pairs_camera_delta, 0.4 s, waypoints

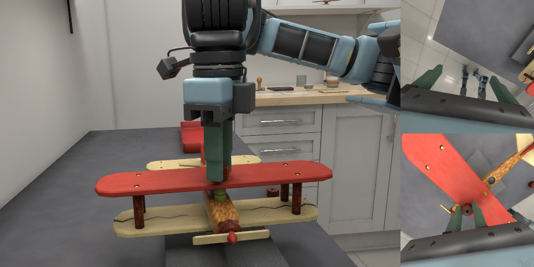R 26 46 428, 3 97 22, 40 -21 89, 24. L 222 38 190, 3 97 23, -37 -20 91, 110. Base. Camera 288, -3 -97 -22

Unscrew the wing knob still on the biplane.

R: position x=+1 y=+0 z=+0 rotation rx=-1.3 ry=-51.6 rz=-11.8 grip=-24 | L: position x=+0 y=+0 z=+0
